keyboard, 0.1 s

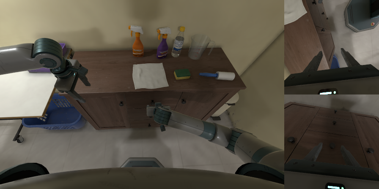R 87 741 398, -3 79 61, -100 0 -5, 80. L -280 504 351, 1 99 14, -9 14 -99, 80. Base. Head 0 56. Camera 1445, 0 83 56, 100 0 0

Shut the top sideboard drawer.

R> d8 r8 s10 z4
